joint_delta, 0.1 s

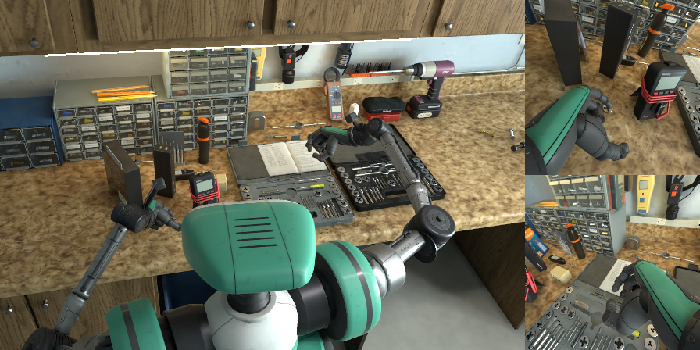R joints 70 78 -50 75 122 -65 3, 553 -419 143, -1 67 -74, 100 1 0, 5, tips 17 32 107, 18 62 108, 6 43 74, -10 40 66, -21 39 59. L joints 46 33 -38 116 48 -75 80, 509 8 56, -7 -71 -70, -97 -13 23, 47, tips 15 -4 123, 16 -89 124, 6 -44 74, -10 -40 66, -22 -39 60. Torso joints 235. Base. Camera -417 242 1070, 67 -35 -66, -40 -91 8

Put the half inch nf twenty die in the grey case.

R500499500499500500500501t500499499i500500500m500500500r500500500l500500500 L515495498484514498478489t500492489i500511483m500500501r500500499l500500500
